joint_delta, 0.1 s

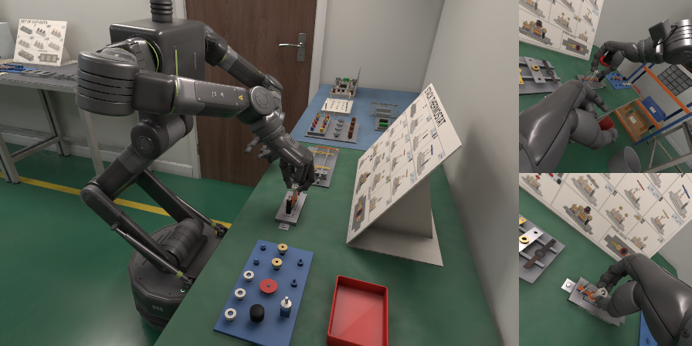R joints 107 60 -116 114 53 -56 70, 511 -271 61, 1 -1 -100, 100 -2 1, 11, tips 15 33 125, 24 58 126, 6 61 125, -10 41 60, -21 41 54. L joints 53 27 -80 104 75 -10 60, 367 -153 70, -42 -88 -21, -90 43 0, 19, tips 15 -23 125, 15 -71 125, 6 -44 74, -10 -40 66, -21 -39 60. Torso joints 252. Base. Camera 628 -962 491, -25 83 -50, 95 30 1

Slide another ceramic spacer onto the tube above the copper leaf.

R502471495505477450513489t501507498i499496499m500497499r500500500l500500500 L500500500500501500500501t500500500i499500500m500500501r500499500l500500500 B500500500
